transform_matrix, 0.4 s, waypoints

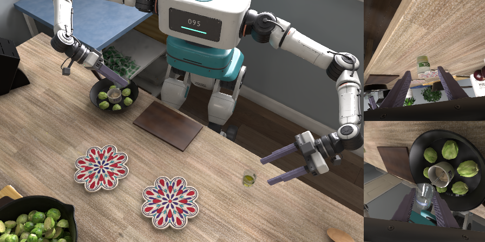R 361 -209 78, -20 71 -68, -43 -68 -59, 42. L 526 406 72, 41 -71 -57, 87 50 0, 66. Base. Camera 1140 329 978, -60 -22 -77, -37 93 3
right matrix: 0.879 -0.433 -0.197 0.361 -0.176 -0.681 0.711 -0.209 -0.442 -0.590 -0.675 0.078; gripper: 0.042
left matrix: -0.281 0.867 0.411 0.526 0.493 0.498 -0.713 0.406 -0.823 0.003 -0.568 0.072; gripper: 0.066
base: 0.000 0.000 0.000

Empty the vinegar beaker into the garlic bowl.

right matrix: 0.760 -0.612 -0.220 0.370 -0.207 -0.548 0.810 -0.211 -0.617 -0.570 -0.543 0.078; gripper: 0.039
